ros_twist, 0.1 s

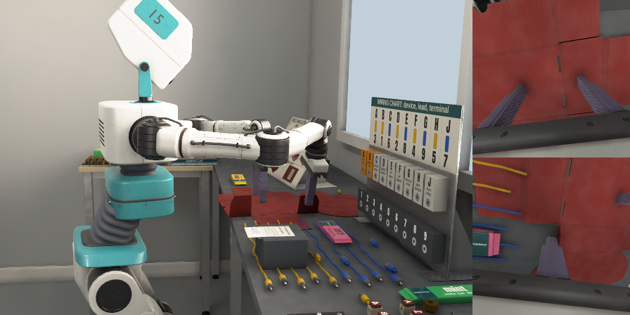R 568 -155 52, 5 27 -96, 18 94 28, 0. L 501 100 15, 1 0 -100, 17 99 0, 106. Base. Camera -188 -1462 444, 35 92 -16, 93 -36 1

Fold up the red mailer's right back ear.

right_twist: {linear: {x: 0.014, y: 0.103, z: -0.034}, angular: {x: -0.30, y: 0.09, z: -0.02}}
right_gripper: {position: 0.000}
left_twist: {linear: {x: 0.000, y: 0.000, z: 0.000}, angular: {x: 0.00, y: 0.00, z: 0.00}}
left_gripper: {position: 0.107}
cmd_vel: {linear: {x: 0.000, y: 0.000}, angular: {z: 0.00}}
